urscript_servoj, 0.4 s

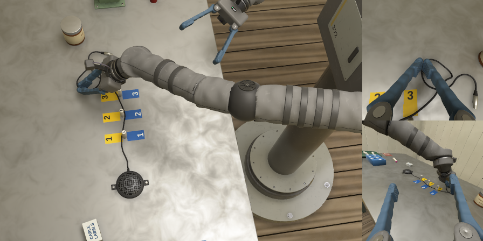R joints 0 61 -32 141 -9 -20 -134, 449 -121 162, 74 67 -7, 64 -67 37, 124. L joints 82 -11 -117 34 -125 44 49, 809 -84 21, 69 -11 -71, -16 -99 0, 0. Camera 646 578 1271, -9 -38 -92, -99 13 4
servoj([-0.0064, 1.0725, -0.5574, 2.4570, -0.1569, -0.3515, -2.3470]) # right
rq_move(0) # right
servoj([1.4372, -0.2002, -2.0393, 0.5895, -2.1762, 0.7759, 0.8509]) # left
rq_move(254) # left

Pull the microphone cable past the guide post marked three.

servoj([-0.0067, 1.0732, -0.5569, 2.4566, -0.1573, -0.3496, -2.3470]) # right
servoj([1.4313, -0.2149, -2.0438, 0.5701, -2.1852, 0.7774, 0.8634]) # left
